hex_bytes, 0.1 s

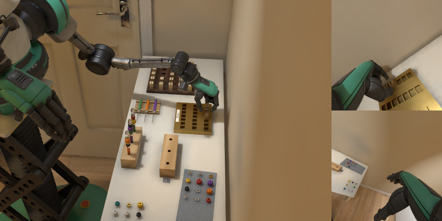R -255 557 591, -1 100 0, 95 1 -31, 96, tips 15 -12 123, 21 106 124, 4 106 125, -13 107 122, -28 104 102. L 150 977 1110, 1 100 0, -100 1 9, 13, tips 15 -27 124, 15 -67 125, 7 -44 68, -10 -40 60, -22 -40 55. Base. Camera 1036, 0 66 75, 100 0 0

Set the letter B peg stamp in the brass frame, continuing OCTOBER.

8008008008008008000008008008008008008008008008008008008008008008007578707B4800800800DBF8008008008008008008007FF80C800800800800800800800800800
